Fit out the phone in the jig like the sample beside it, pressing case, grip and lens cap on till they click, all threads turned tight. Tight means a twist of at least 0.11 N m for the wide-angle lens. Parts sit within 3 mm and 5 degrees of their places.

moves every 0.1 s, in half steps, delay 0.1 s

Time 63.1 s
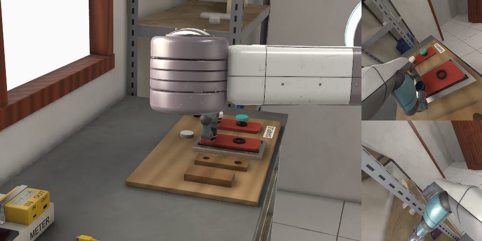C519 R549531674442539571580510560119t521486652i530630654m506630655e652460649 L524623576499600500466499406013t524466633i526419635m509445579e505550442

L503506500499580498500
L503506500499580498500
L503506500499580498500
L504506499499580498500
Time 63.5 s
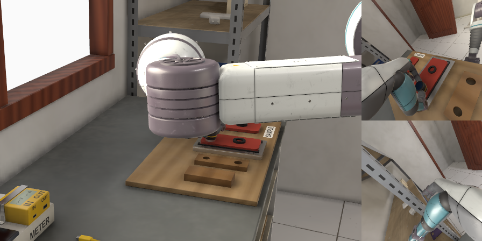C519 R549531674442539571580510560119t521486652i530630654m506630655e652460649 L524623576500600501426500433013t524465633i526419635m509445579e504559449

L504506499498580501500
L504506499498580501500
L504504499498580501500
L503504497496580501500
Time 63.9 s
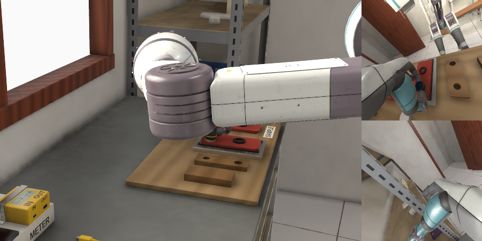C519 R549531674442539571580510560119t521486652i530630654m506630655e652460649 L525623577500600501400500490013t524466633i526420635m509445579e503566468

L503506497496580501500
L503506497498578501500
L502504496498572501500
L502504496498564501500
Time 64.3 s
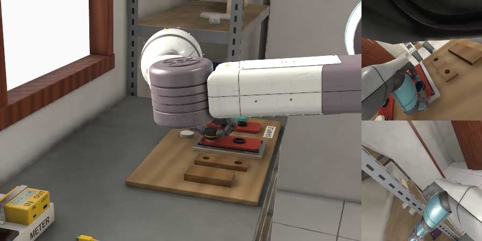C519 R549531674442539571580510560119t521486652i530630654m506630655e652460649 L525623576501600501410500543013t526466633i526420635m509445579e504566482

L502504499497554503500
L502504499498544501500
L502504499498534501500
L502504499498524501500
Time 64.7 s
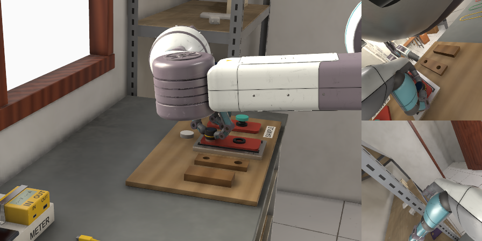C519 R549531674442539571580510560119t521486652i530630654m506630655e652460649 L525624576500600501427500569014t528466633i526420635m509445579e505565489

hold
hold
L500500500500500500500t497492497i502510495m500499500
Lt499497499i501504498
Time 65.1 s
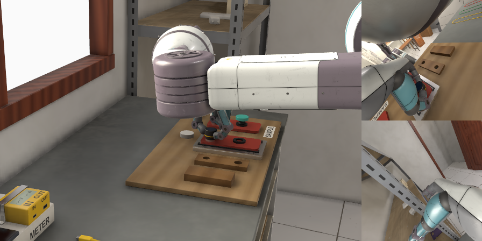C519 R549531674442539571580510560119t521486652i530630654m506630655e652460649 L525624576500600500430500572014t528466633i526420635m509445579e505565490

Lt500501500i500500501m500501500
Li500499500m500501500
Lt500501500
Lt500501500i500499500
Lt500503500i500498500
Lt499507500i499492499m500500503
Lt497510501i499490499m500500507
